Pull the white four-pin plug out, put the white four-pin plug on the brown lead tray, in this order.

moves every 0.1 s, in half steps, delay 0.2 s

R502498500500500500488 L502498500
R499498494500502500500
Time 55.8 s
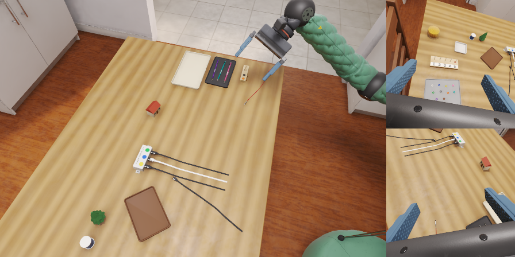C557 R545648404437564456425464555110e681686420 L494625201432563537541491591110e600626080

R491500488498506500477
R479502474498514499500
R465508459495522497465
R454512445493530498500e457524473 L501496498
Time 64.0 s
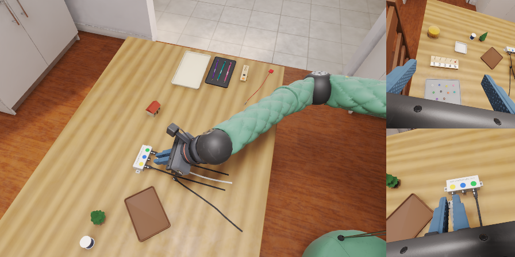C557 R470671330426566515520500598009e608663397 L494625201432563538541491591110e600626080

R473520404499470496500
R478544415499470496500
R480556435500474498500
R485560456500480498500
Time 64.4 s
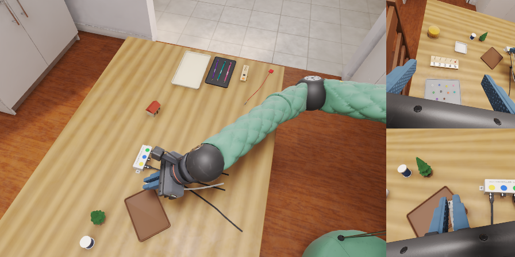C557 R464671309427568499499499600009e599661388 L494625201432563538541490591110e600626080

R489556472500488498500
R493542487500494500500
R495534495
R498524499
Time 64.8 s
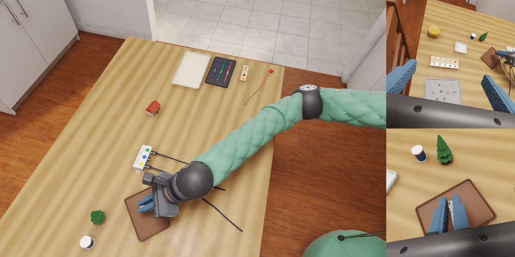C557 R460684298429570489484500599009e597665382 L494625201432563538541491591110e600626080

R500518498
R500510500
R500506500
R502500501
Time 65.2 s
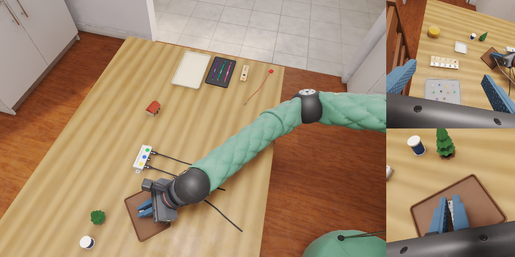C557 R458690297429569488483500599009e597668380 L494625201432563538541491591110e600626080

hold
R502496501
hold
R502496500500500500515
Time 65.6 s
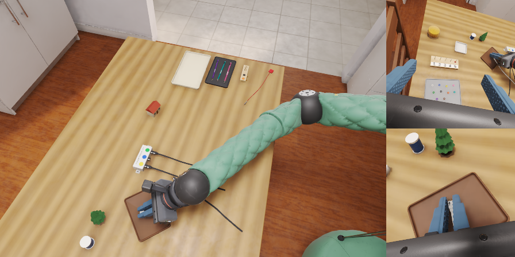C557 R458692297429569488483500599009e597668380 L494625201432563538541491591110e600626080

R502496501
hold
hold
R502496501498500500526
R504488501
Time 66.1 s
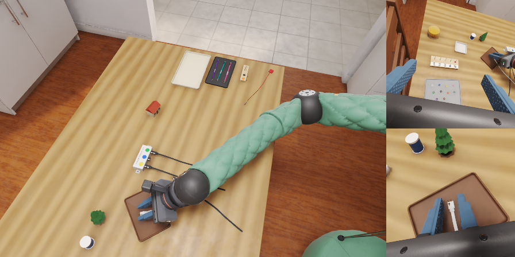C557 R458691297429570488483499599024e597668380 L494625201432563538541490591110e600626080

R509476502500500500500
R515456503
R526442506
R541430509
